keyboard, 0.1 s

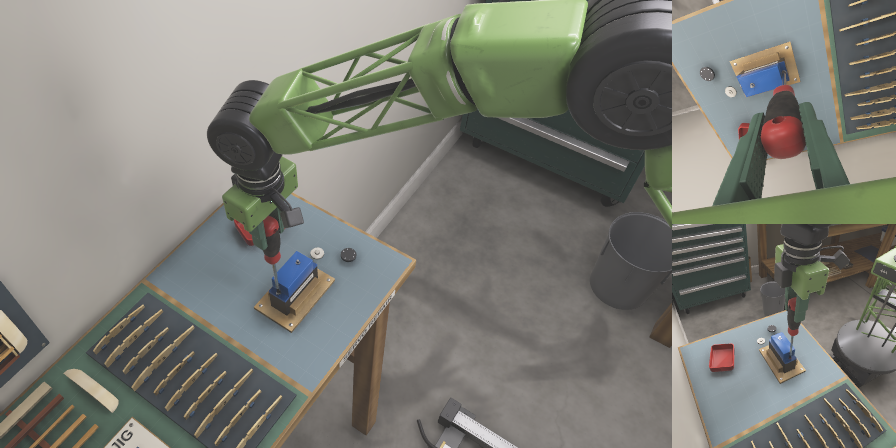R -113 796 596, 1 100 0, -60 0 -80, 31. Base. Camera 1886, -1 79 62, 100 1 0

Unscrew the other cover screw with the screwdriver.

> d1 w1 e9 x31
